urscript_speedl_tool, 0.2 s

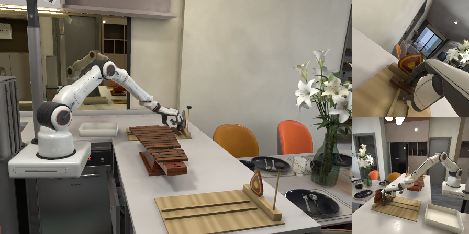R 17 552 1906, 29 95 9, 91 -31 27, 32, tips 21 40 176, 34 94 178, 9 94 178, -14 57 94, -30 55 85. Base. Camera 589, 1 24 97, 100 -5 0

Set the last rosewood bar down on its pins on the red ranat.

speedl(in_tool([-0.003, -0.071, -0.029, 0.18, -0.01, 0.00]), a=5)
rq_move(192)
set_thumb([0.000, 0.000, 0.000])
set_index([0.000, 0.000, 0.000])
set_middle([0.000, 0.000, 0.000])
set_ring([0.000, 0.000, 0.000])
set_little([0.000, 0.000, 0.000])
set_base([0.000, 0.000, 0.00])
